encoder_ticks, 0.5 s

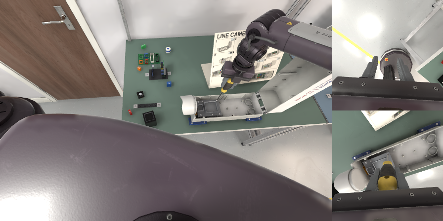R joints 92 20 -111 72 -72 8 -44, 556 -114 1047, 0 0 -100, 13 -99 0, 31. L joints 67 136 -101 121 -59 1 -47, 108 539 1054, 0 0 -100, 87 -50 0, 44. Torso joints 912. Base. Head 20 66. Camera 109 23 1599, 38 14 -91, 34 -94 0
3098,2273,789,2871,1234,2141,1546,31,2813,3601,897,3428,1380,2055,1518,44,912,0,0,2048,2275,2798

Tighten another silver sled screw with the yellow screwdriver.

3090,2266,794,2860,1232,2134,2282,0,2809,3599,896,3428,1384,2055,1520,44,913,0,0,2048,2275,2798
